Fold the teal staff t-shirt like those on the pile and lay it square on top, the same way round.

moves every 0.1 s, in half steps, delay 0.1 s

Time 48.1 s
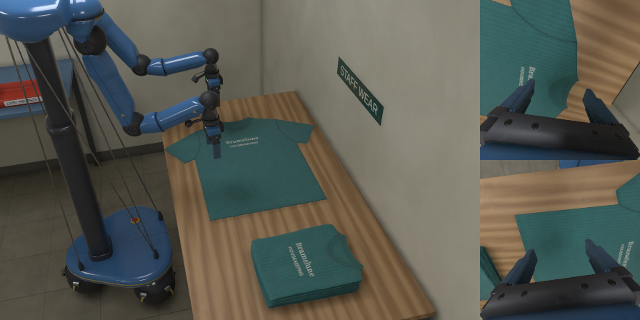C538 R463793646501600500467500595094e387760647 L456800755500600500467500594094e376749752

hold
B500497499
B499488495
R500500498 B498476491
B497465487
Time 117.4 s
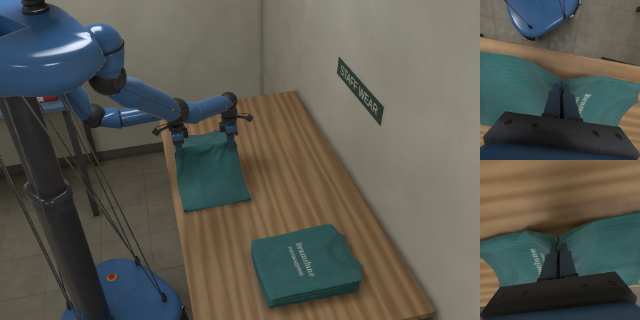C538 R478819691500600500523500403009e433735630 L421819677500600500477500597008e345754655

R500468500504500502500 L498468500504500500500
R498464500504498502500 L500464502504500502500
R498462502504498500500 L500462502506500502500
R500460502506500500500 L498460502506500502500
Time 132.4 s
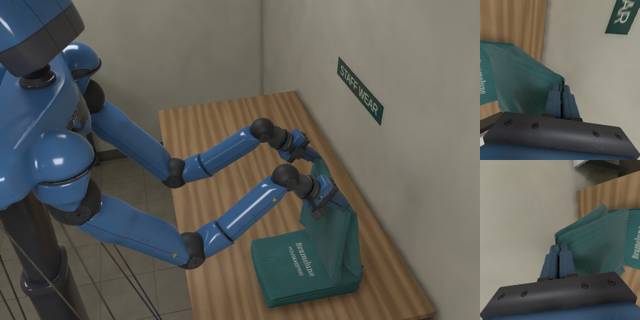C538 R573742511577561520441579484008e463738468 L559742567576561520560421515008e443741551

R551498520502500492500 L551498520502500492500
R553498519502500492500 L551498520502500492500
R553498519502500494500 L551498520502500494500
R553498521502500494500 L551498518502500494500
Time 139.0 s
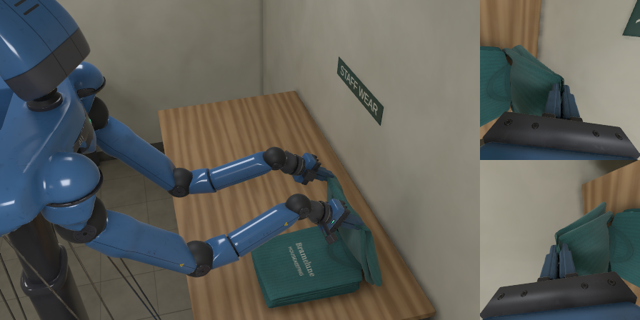C538 R582769515583552521450586487008e462754468 L567769572583552522550415513008e440757552

R466524490 L466524492
R466524490500500502500 L466524490
R466526492 L466524490
R468526492 L468526490500500500500
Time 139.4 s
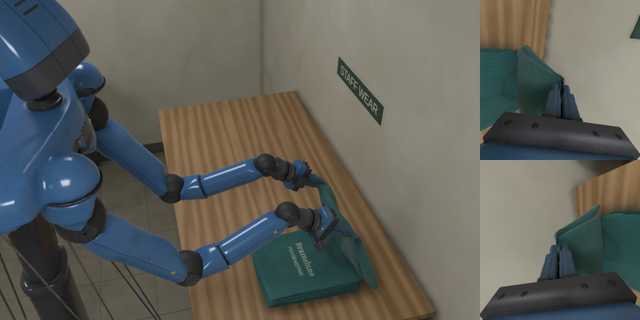C538 R576773513582553521449585487008e457758466 L561774570582553522551415513008e435761551

R468526492 L468526492500500502500
R468526492500500502500 L468526492
R468526492 L468526490
R468526490 L468528490
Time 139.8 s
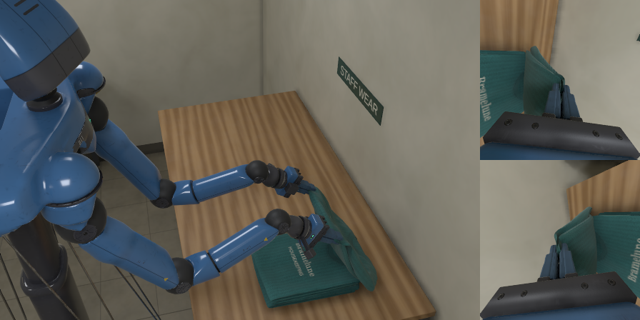C538 R569780512582554521448584487008e451762463 L554780568581554522552416514008e428765550

R468528490 L468528492500500502500
R470528493 L468528492
R470528493500500502500 L470528493
R470528493 L470530493
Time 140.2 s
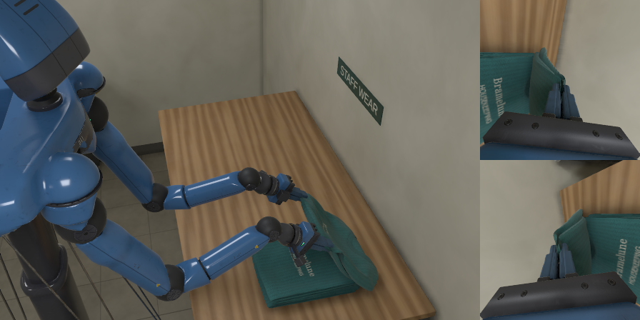C538 R562786510582554521448584487008e444766460 L547786566581555522553416514008e421768549

R468530492500500502500 L470528493500500502500
R468530492 L470528493
R470528493 L468530490
R470528493 L468530490
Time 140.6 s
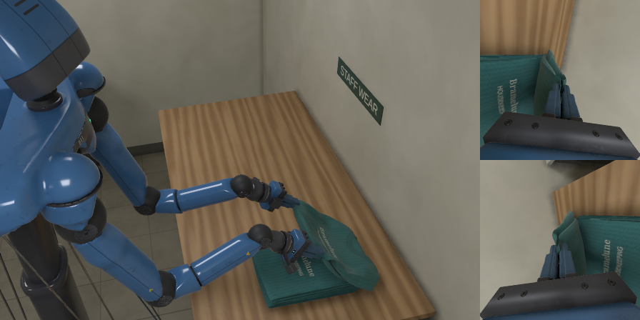C538 R554794508581555521447583486008e436770457 L539794565580555522554417514008e412771548

R468528490500500502500 L470526493498500502500
R468528490 L468528492
R470528493 L468528492
R470528493 L470528491
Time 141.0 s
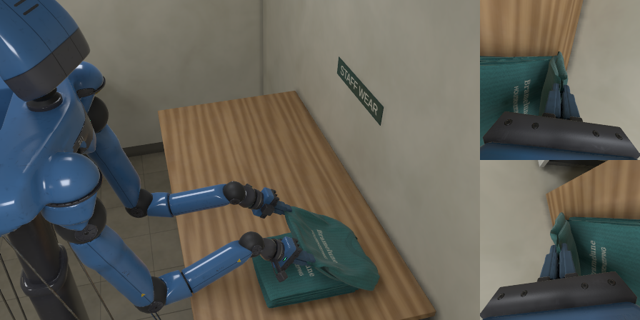C538 R547800507580556521446583486008e430772454 L532800563580557521555418515008e405773547

R470530493500500502500 L470528491
R468530492 L468528492500502502500
R468528492 L468528492
R470528493 L470528493
